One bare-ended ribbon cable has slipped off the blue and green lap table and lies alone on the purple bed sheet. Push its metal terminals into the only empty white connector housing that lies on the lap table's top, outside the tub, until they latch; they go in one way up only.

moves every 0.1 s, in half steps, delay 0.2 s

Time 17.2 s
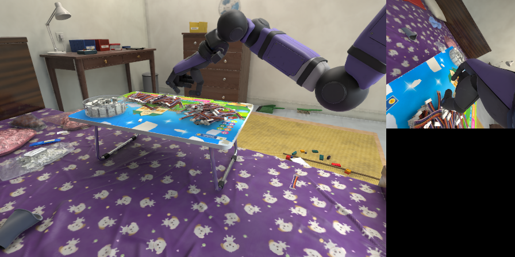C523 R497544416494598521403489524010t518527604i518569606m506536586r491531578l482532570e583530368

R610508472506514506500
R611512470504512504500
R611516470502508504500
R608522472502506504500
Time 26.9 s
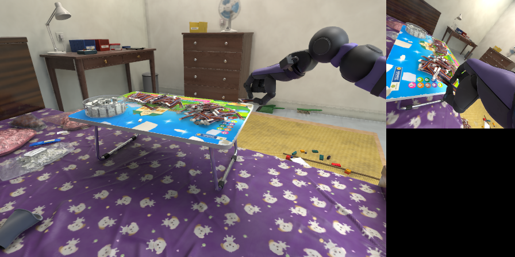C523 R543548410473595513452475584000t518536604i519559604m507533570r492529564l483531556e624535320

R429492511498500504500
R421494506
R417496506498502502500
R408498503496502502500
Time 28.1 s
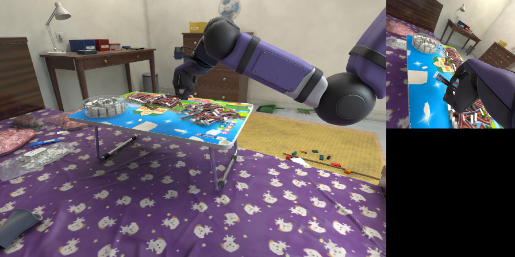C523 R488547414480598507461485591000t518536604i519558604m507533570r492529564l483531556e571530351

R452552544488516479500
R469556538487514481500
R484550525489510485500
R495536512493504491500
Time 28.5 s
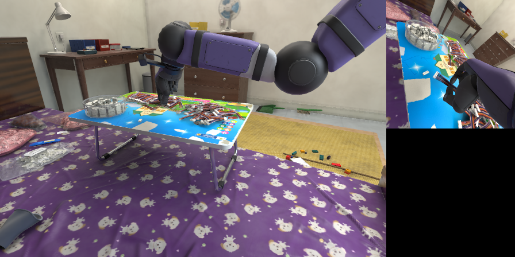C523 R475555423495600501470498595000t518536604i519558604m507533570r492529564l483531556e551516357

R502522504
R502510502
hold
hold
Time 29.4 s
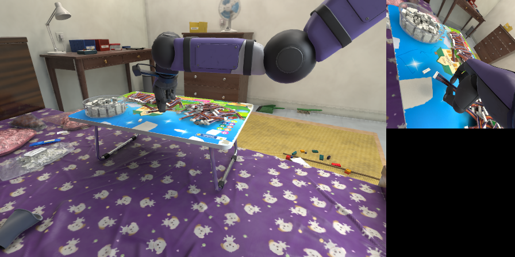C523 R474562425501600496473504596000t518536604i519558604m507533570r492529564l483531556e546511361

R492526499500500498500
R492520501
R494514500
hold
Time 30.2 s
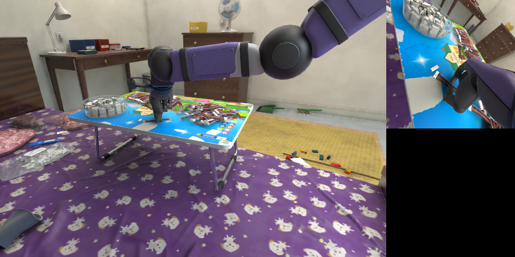C523 R471570424503600497473504596000t518536604i519558604m507533570r492529564l483531556e545510361

hold
R498498500502502502500
R498496502502504504500
R498496502
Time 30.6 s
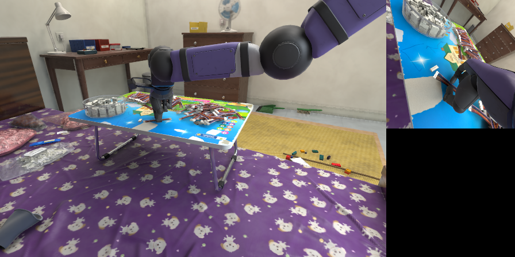C523 R471570425503600497473504596000t518536604i519558604m507533570r492529564l483531556e545510361

hold
hold
hold
R498500498500502498500
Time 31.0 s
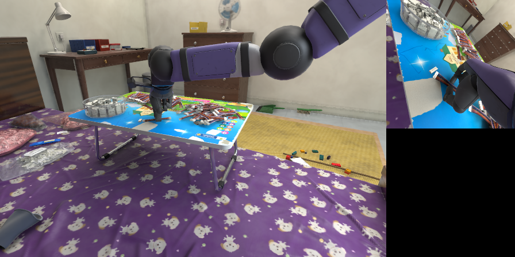C523 R471569425501600497475503597000t518536604i519558604m507533570r492529564l483531556e545510361

R496500496500502496500
hold
R498500500500500498500
R500500502
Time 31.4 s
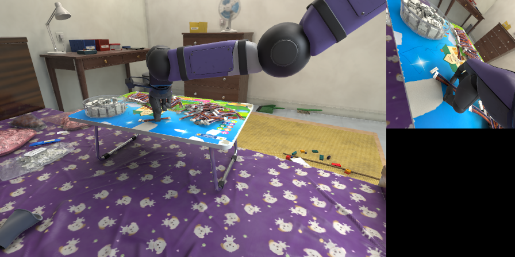C523 R470569425502600497476503597000t518536604i519558604m507533570r492529564l483531556e543508361

hold
R498498500
hold
R498498500
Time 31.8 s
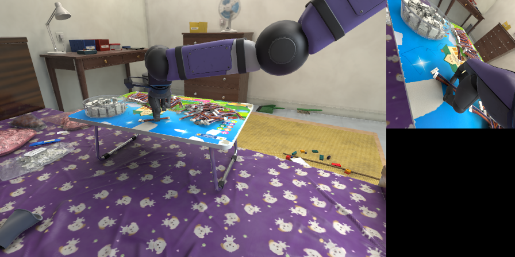C523 R470569425503600498476503597000t518536604i519558604m507533570r492529564l483531556e543508361

hold
R498500500
hold
R498502500
hold
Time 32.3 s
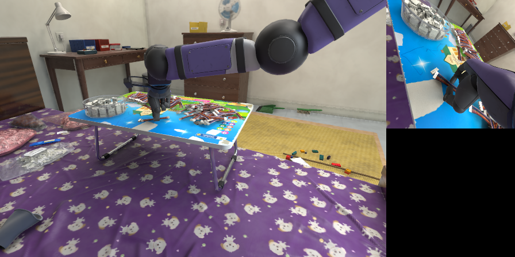C523 R470569425503600497476503597000t518536604i519558604m507533570r492529564l483531556e542507361

hold
hold
R500500500
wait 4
R498500502498502500500
hold
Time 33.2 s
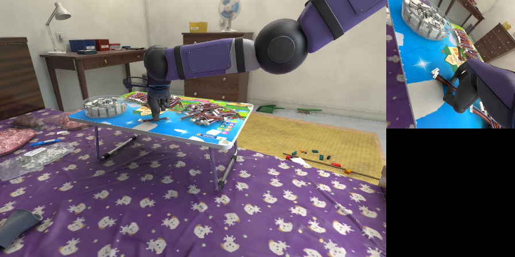C523 R469569425503600497476503597000t518536604i519558604m507533570r492529564l483531556e542507361

R498500504
R500502502
R500500504
R498498504
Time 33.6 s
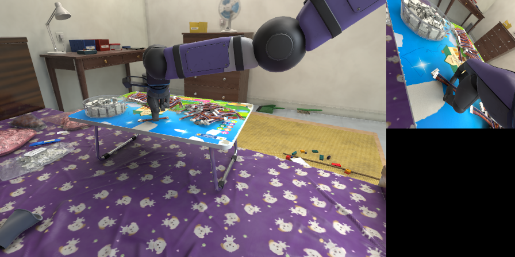C523 R469569425503600497477504597000t518536604i519558604m507533570r492529564l483531556e541506362

R498500504
hold
R498500502
R498498504
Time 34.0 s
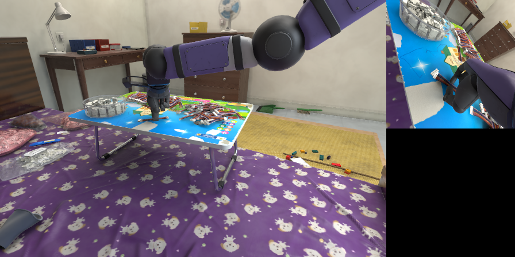C523 R469569426503600497477504597000t518536604i519558604m507533570r492529564l483531556e541506362

R498500504
R500500504
R498500502
R498498504
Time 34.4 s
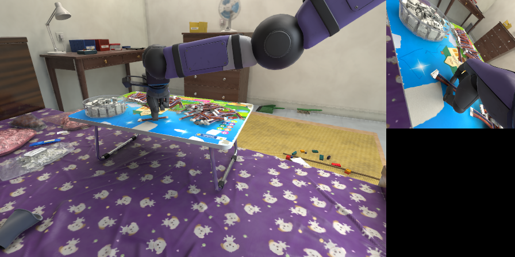C523 R468569426503600497477504597000t518536604i519558604m507533570r492529564l483531556e541505363

hold
R500500502
hold
hold
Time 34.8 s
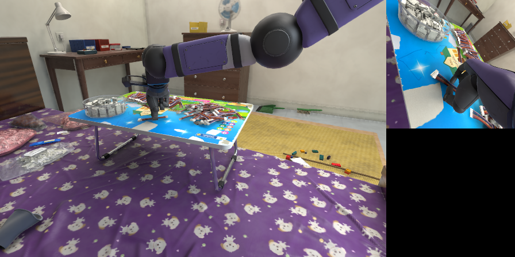C523 R468569427503600497477504597000t518536604i519558604m507533570r492529564l483531556e541504363

hold
R500500498500504500500
R500500498502508502500
R498500498502508502500
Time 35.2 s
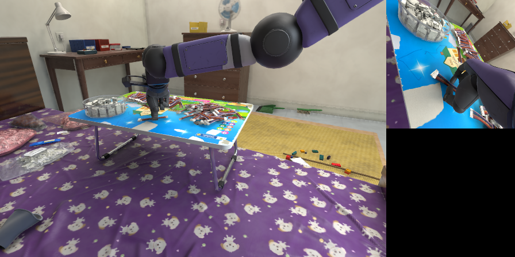C523 R468569427503600497477504597000t518536604i519558604m507533570r492529564l483531556e540504363

R500502498500508500500t499505497
R500502498500510500500
R498500498500510502500
R500500496500510502500
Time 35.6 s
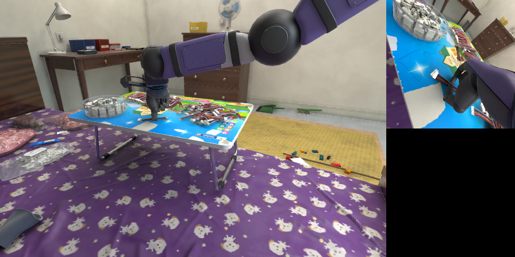C523 R468569427502600497483503598000t517536604i519558604m507533570r492529564l483531556e539503363

R502502496500510500500
R500500498
hold
hold
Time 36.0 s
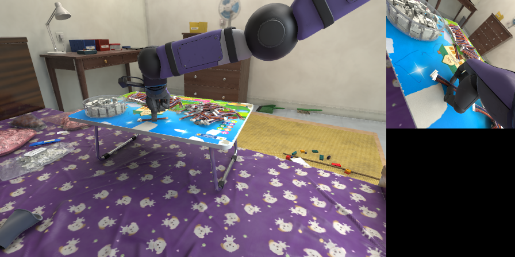C523 R468569426501600497490503599000t517536604i519558604m507533570r492529564l483531556e537501362

hold
R500500502500502498500
R500498502
R500498502498502498500
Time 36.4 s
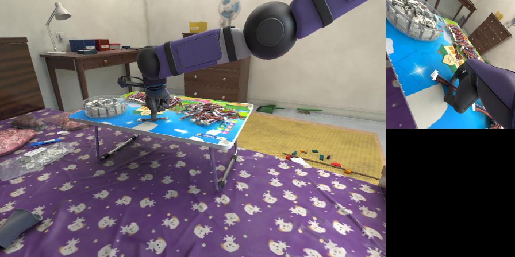C523 R468569426501600497490503599000t517536604i519558604m507533570r492529564l483531556e537500362

R500500500498504498500
R500500502
hold
R502500502500502500500
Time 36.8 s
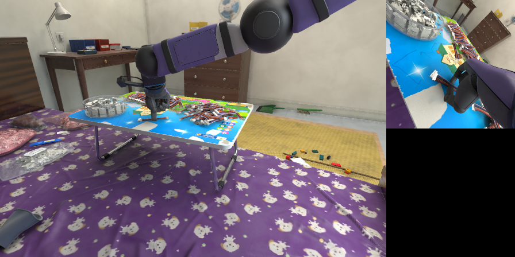C523 R468569426503600496492504600000t517536604i519558604m507533570r492529564l483531556e535497363

R502500502500504500500
hold
R498500502500504500500
hold
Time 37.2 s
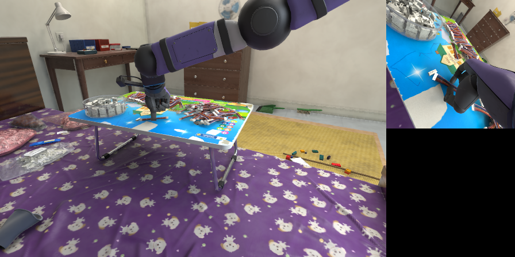C523 R468569427502600496494504600000t516536604i519558604m507533570r492529564l483531556e534496363

R498500502
hold
R500500500
hold
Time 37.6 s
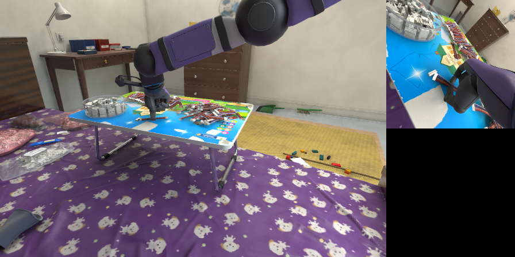C523 R468569427502600496496504600000t516536604i519558604m507533570r492529564l483531556e533494364

hold
R500500500498502500500
R498500500496504498500
R498498500498504498500
R498496502500504500500
R502500500500504500500
